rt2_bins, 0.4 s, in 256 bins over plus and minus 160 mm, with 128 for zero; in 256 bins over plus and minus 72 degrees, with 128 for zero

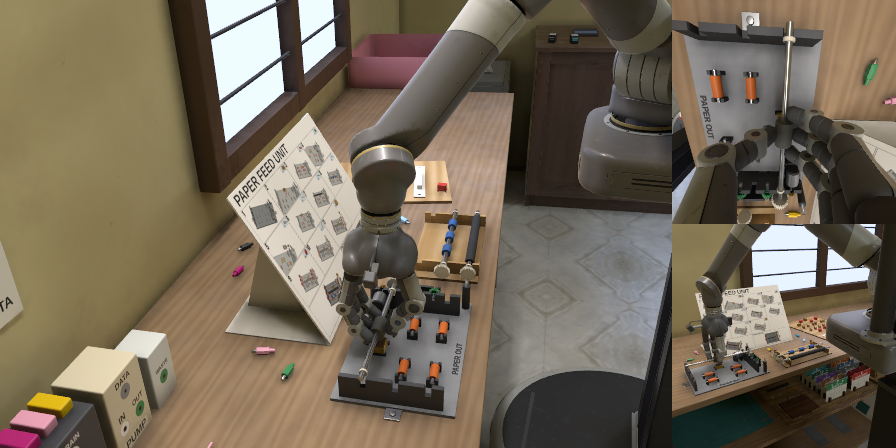R 430 470 60, 4 1 -100, 99 11 4, 18, tips 0 -21 175, 30 12 178, 0 20 178, -30 12 178. Base. Camera 147 1275 686, 35 -81 -46, -93 -37 -6

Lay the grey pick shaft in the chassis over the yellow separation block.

0 128 128 118 128 128 128 250 128 128 128 128 128 128 128 128 128 128 128 128 128 128 128
